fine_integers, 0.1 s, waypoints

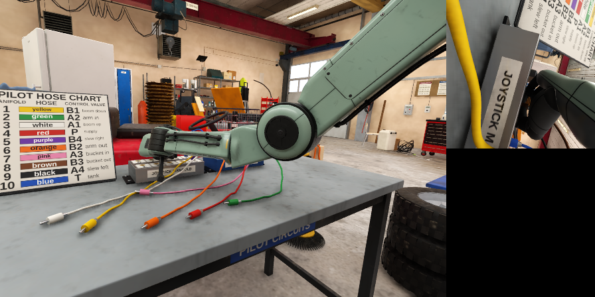R 886 20 914, 46 -80 -38, 88 46 11, 0, tips 19 42 127, 24 70 131, 8 54 75, -13 52 67. Camera 133 435 1100, 71 -68 -18, -69 -73 4
88602,1978,91424,11064,16767,-6078,30,1857,4246,12678,2426,6988,13073,801,5384,7532,-1347,5168,6711

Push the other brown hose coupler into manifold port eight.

88731,1798,91537,10513,17390,-7134,0,2469,6201,11634,2868,4897,11756,801,5473,7539,-1349,5164,6720
